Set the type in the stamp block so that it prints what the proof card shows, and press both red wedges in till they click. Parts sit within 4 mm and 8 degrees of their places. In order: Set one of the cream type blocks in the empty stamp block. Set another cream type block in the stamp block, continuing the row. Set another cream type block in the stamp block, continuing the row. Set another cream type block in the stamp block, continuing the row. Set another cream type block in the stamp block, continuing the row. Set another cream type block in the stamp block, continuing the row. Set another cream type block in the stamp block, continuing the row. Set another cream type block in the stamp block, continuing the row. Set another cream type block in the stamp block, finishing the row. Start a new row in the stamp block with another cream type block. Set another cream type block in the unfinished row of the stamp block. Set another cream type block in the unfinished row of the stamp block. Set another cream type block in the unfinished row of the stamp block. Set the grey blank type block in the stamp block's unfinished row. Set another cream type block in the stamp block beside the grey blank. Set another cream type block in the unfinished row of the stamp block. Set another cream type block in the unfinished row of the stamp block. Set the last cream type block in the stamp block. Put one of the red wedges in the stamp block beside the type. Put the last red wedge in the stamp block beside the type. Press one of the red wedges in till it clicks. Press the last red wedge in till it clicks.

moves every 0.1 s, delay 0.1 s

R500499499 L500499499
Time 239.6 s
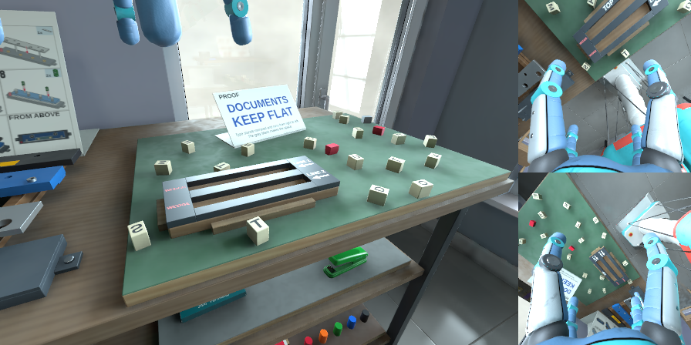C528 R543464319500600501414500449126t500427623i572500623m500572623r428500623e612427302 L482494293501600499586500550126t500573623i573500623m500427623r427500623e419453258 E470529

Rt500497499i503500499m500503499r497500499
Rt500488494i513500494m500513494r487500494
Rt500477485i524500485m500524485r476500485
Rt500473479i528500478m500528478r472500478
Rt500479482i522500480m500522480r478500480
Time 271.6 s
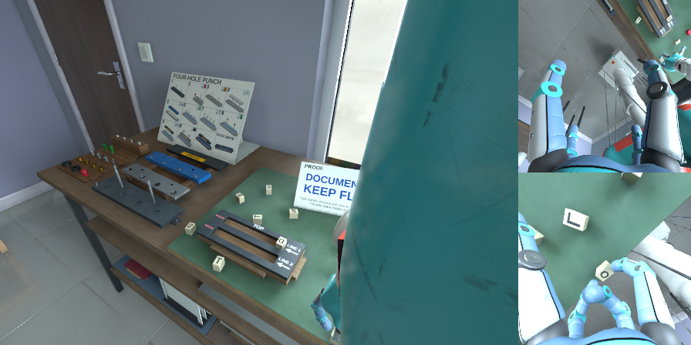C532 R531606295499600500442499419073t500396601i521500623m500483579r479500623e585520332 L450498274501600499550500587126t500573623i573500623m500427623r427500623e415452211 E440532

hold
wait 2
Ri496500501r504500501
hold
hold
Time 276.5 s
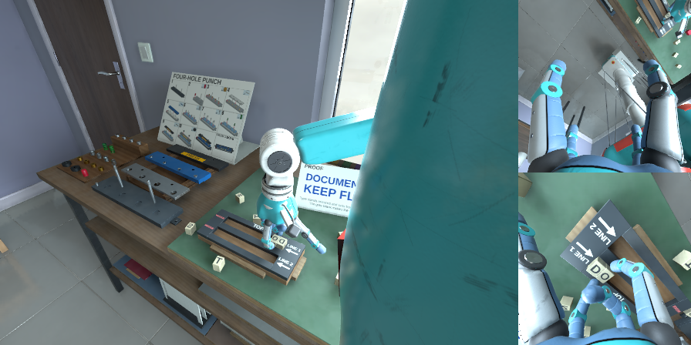C532 R508602342499600501414499552073t500396600i521500624m500483579r479500624e576523335 L450498274501600499550500587126t500573623i573500623m500427623r427500623e415452211 E440532

hold
hold
R508488501500497500500
R517479502500492500500
R532480504500486500500
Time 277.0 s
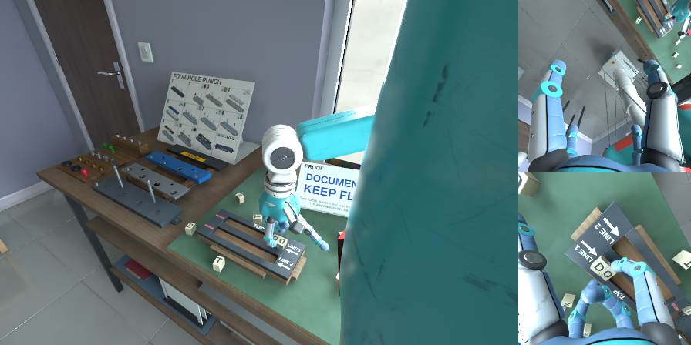C532 R510599343499600501413499549073t500396600i521500623m500483579r479500624e577522335 L450498274501600499550500587126t500573623i573500623m500427623r427500623e415452211 E440532

R546488505499480500500
R553496507500477500500
R553502507500477501500
R552505507500477500500
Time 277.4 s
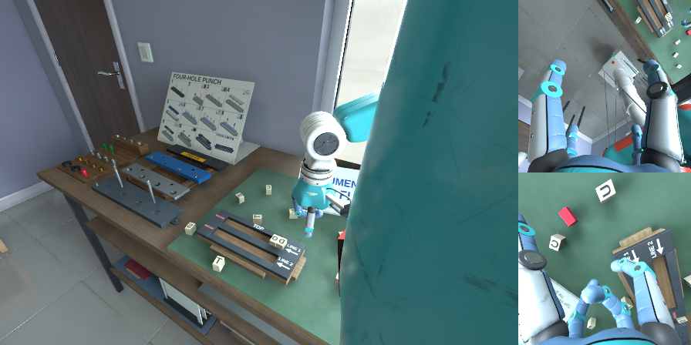C532 R529595346499600501402499521073t500396600i521500623m500483579r479500624e590506338 L450498274501600499550500587126t500573623i573500623m500427623r427500623e415452211 E440532

R550506507500478500500
R538506505500484500500
R524505503500490500500
R512502501500495500500
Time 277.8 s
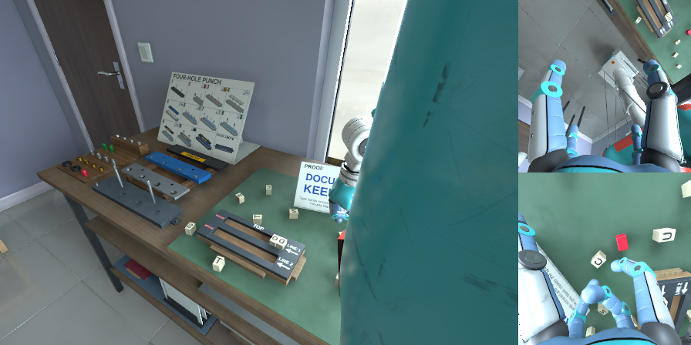C532 R547598348498600502400498494073t500396600i521500623m500483579r479500624e597493337 L450498274501600499550500587126t500573623i573500623m500427623r427500623e415452211 E440532

hold
hold
hold
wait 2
R500504500
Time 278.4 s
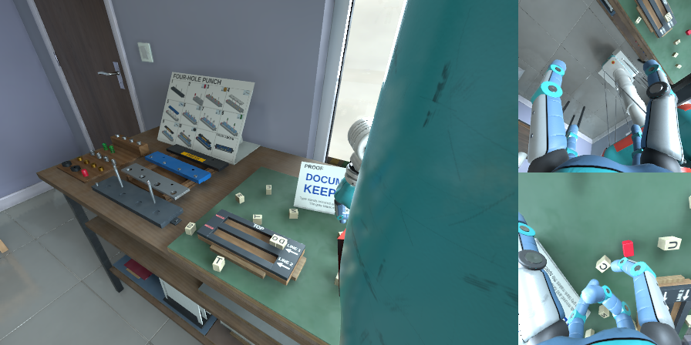C532 R549598349498600502400498491073t500396600i521500623m500483579r479500624e598492337 L450498274501600499550500587126t500573623i573500623m500427623r427500623e415452211 E440532

R500509501500501500500
R500513502
R500515501
R501512500500501500500
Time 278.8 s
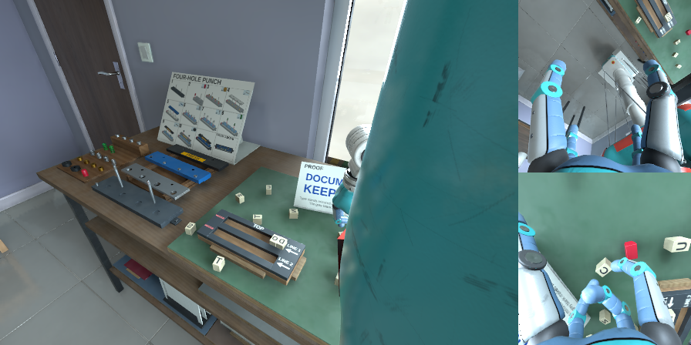C532 R549603349498600501400498492073t500396600i521500623m500483579r479500624e598495337 L450498274501600499550500587126t500573623i573500623m500427623r427500623e415452211 E440532

R500508500
hold
hold
hold
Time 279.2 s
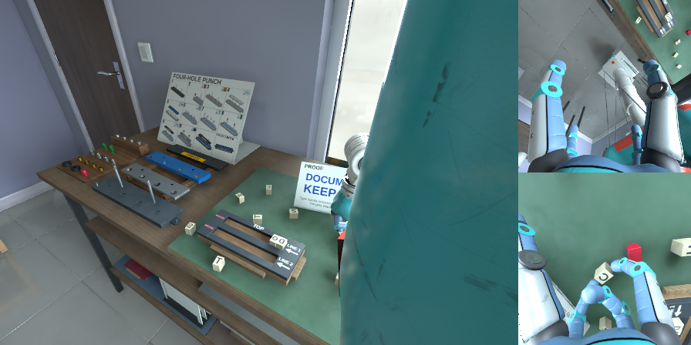C532 R549606349498600501400498493073t500396600i521500623m500483579r479500624e597499336 L450498274501600499550500587126t500573623i573500623m500427623r427500623e415452211 E440532

R501499500i496500501r504500501
hold
hold
Ri495500499r506500499
Ri495500499
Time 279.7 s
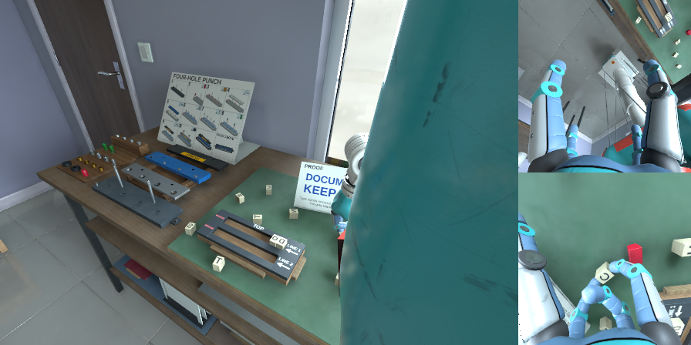C532 R549606349498600501400498492073t500396600i518500624m500483579r483500625e597499335 L450498274501600499550500587126t500573623i573500623m500427623r427500623e415452211 E440532

Ri494500498r505500498
Ri493500498r507500497
Ri492500497r508500497
hold
Rr508500497
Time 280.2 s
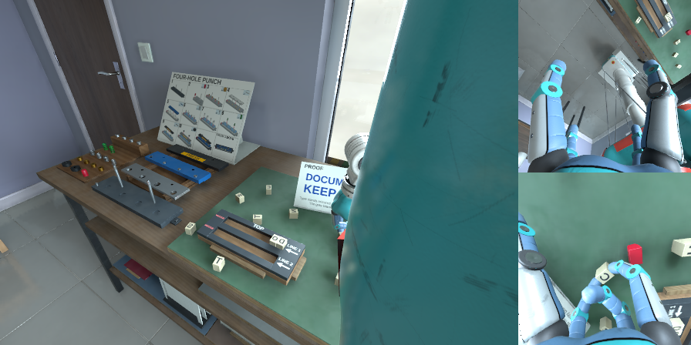C532 R549606349498600501400498493073t500396600i516500624m500483579r484500624e597499335 L450498274501600499550500587126t500573623i573500623m500427623r427500623e415452211 E440532

hold
hold
R499494500500497500500
R496489499500492500500
R489487499500482500500
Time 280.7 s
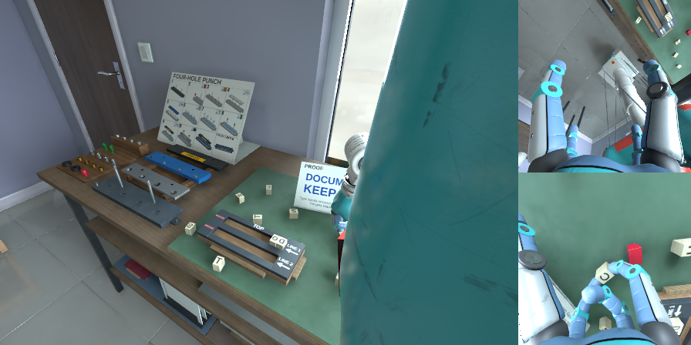C532 R548606349498600501400498491073t500396600i517500625m500483579r484500624e597499336 L450498274501600499550500587126t500573623i573500623m500427623r427500623e415452211 E440532

R482488499500471500500
R475488499500461500500
R471489498499454500500
R469490498499450500500
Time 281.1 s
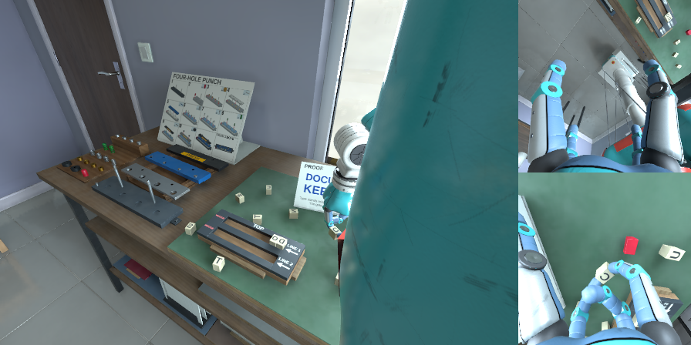C532 R541601349498600501412499453073t500396600i517500625m500483579r484500624e592495341 L450498274501600499550500587126t500573623i573500623m500427623r427500623e415452211 E440532

R469491498500448500500
R468491498500448500500
R468491497500448500500
R468492497500448500500
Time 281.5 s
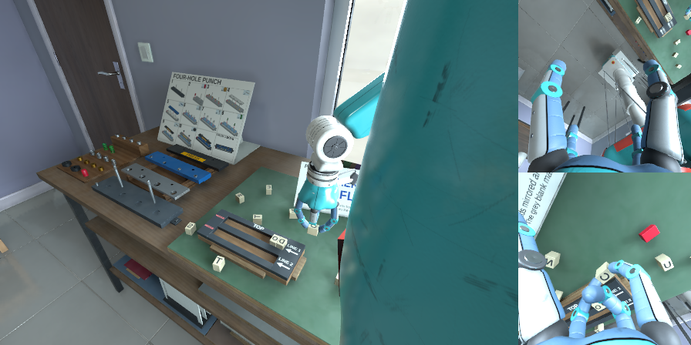C532 R527597348498600500468500405073t500396600i517500625m500483579r484500624e583496347 L450498274501600499550500587126t500573623i573500623m500427623r427500623e415452211 E440532

R468494498500448500500
R469495498500448500500
R470496498500450500500
R474498498500457500500
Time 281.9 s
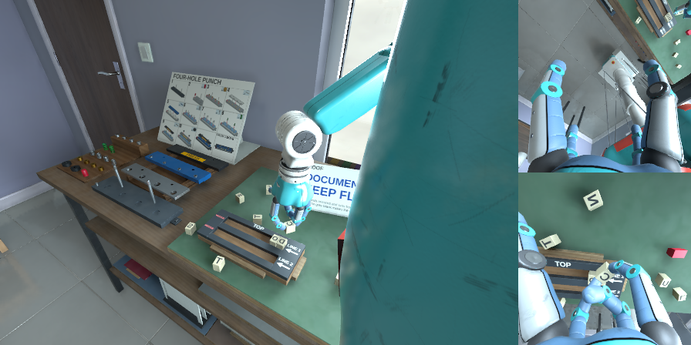C532 R513595346498600500544501410073t500396600i517500625m500483579r484500624e573498351 L450498274501600499550500587126t500573623i573500623m500427623r427500623e415452211 E440532

R479500498500465500500
R487501499500477500500
R493501499500487500500
hold
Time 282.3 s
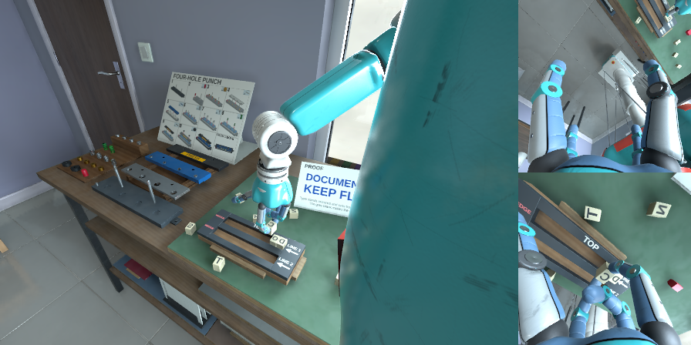C532 R504595346498600500582501443073t500396600i517500625m500483579r484500624e565500352 L450498274501600499550500587126t500573623i573500623m500427623r427500623e415452211 E440532

hold
R500499500
hold
R500500499
R500503499
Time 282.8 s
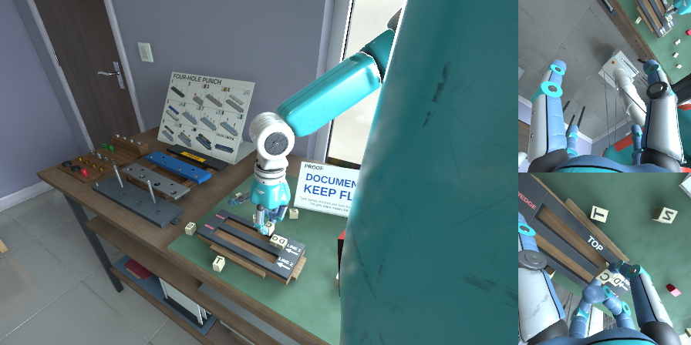C532 R503596346498600500585501447073t500396600i517500625m500483579r484500624e564501353 L450498274501600499550500587126t500573623i573500623m500427623r427500623e415452211 E440532

R500507498
R500508497
R500507497
R500505497
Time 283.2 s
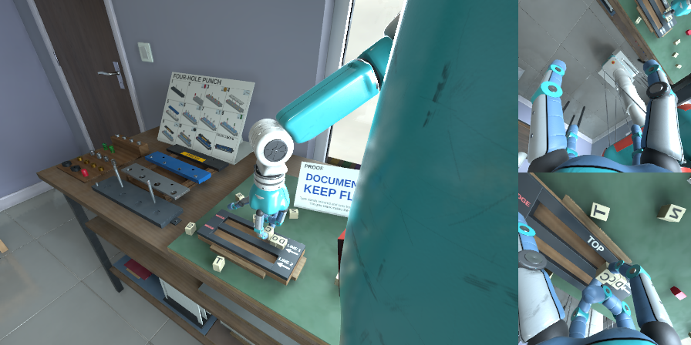C532 R503599345498600500585501447073t500396600i517500625m500483579r484500624e563503352 L450498274501600499550500587126t500573623i573500623m500427623r427500623e415452211 E440532

R500505497
R501505498
R502505499500499500500
hold
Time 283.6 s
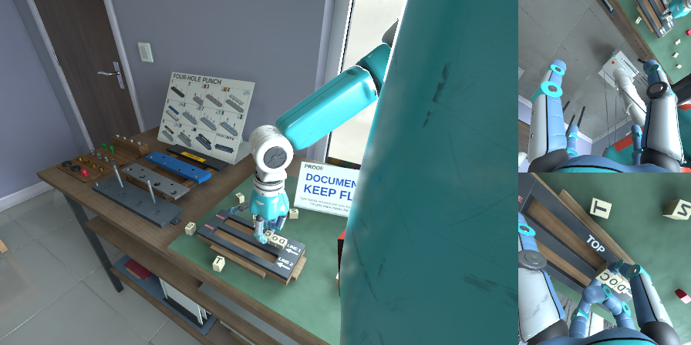C532 R503601344498600500585501447073t500396600i517500625m500483579r484500624e562505351 L450498274501600499550500587126t500573623i573500623m500427623r427500623e415452211 E440532

hold
hold
Ri504500500r496500500
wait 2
Ri504500500r496500500
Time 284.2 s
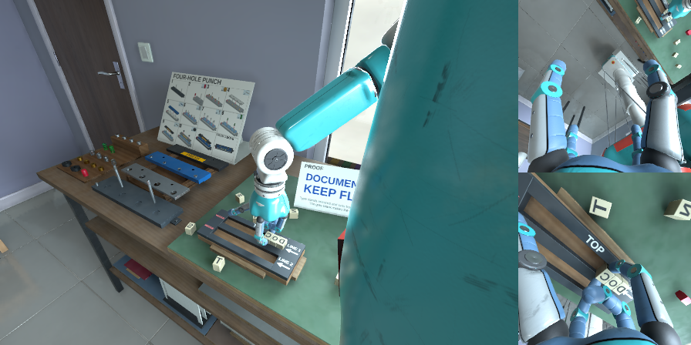C532 R503602344498600500585501448073t500396600i519500624m500483579r482500624e562505351 L450498274501600499550500587126t500573623i573500623m500427623r427500623e415452211 E440532

Ri502500499r498500499
hold
Rr499500499
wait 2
R507489495
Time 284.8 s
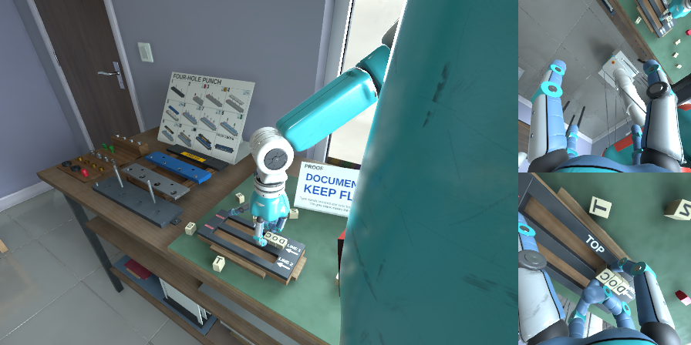C532 R503602344498600500585501448073t500396600i521500624m500483579r479500623e562505351 L450498274501600499550500587126t500573623i573500623m500427623r427500623e415452211 E440532

R515481490
R529482483
R540489476500501500500e529484496
R546496471e531487493
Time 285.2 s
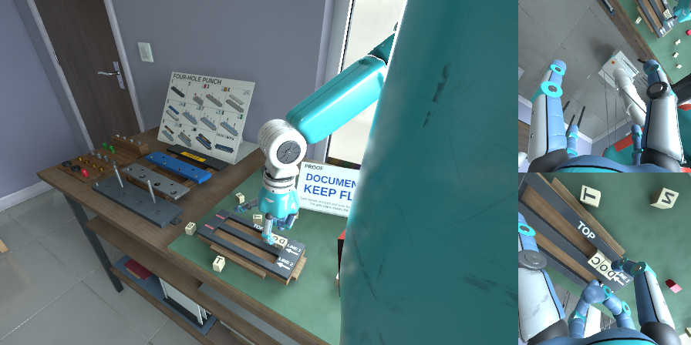C532 R509597340498600500585502448073t500396600i522500624m500483579r479500623e568500352 L450498274501600499550500587126t500573623i573500623m500427623r427500623e415452211 E440532

R546501470e528491491
R546504471
R543505473
R533505479
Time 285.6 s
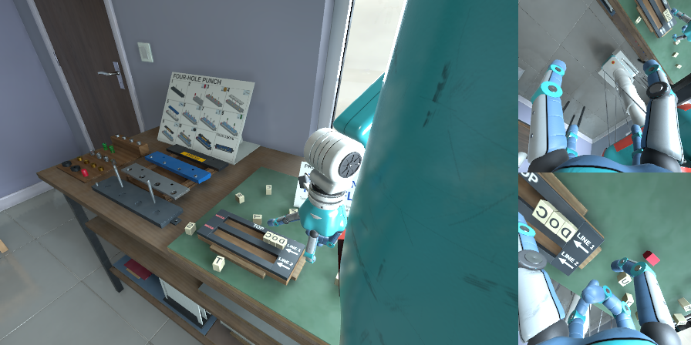C532 R529597328498600500585502447073t500396600i522500624m500483579r479500623e580495348 L450498274501600499550500587126t500573623i573500623m500427623r427500623e415452211 E440532

R521504487
R510502494
hold
hold
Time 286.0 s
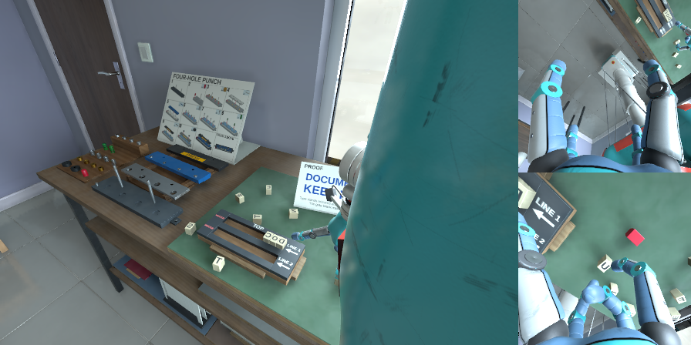C532 R539599322498600500585502447073t500396600i522500624m500483579r479500623e585494346 L450498274501600499550500587126t500573623i573500623m500427623r427500623e415452211 E440532

hold
R500503500500501500500
R500508500
R500513500500501500500
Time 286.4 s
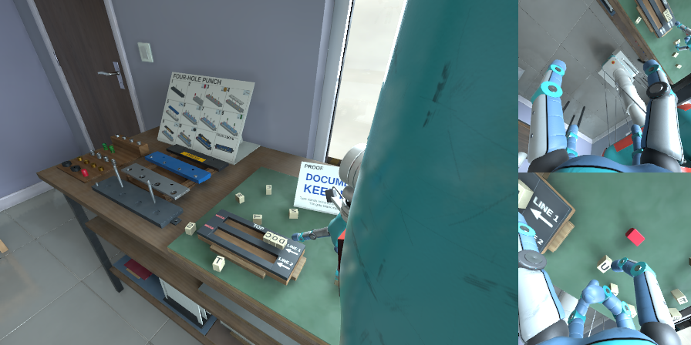C532 R539600322498600500584501446073t500396600i522500624m500483579r479500623e585495346 L450498274501600499550500587126t500573623i573500623m500427623r427500623e415452211 E440532

R500515499500501500500
R500512499500501500500
R500507500
R500503500
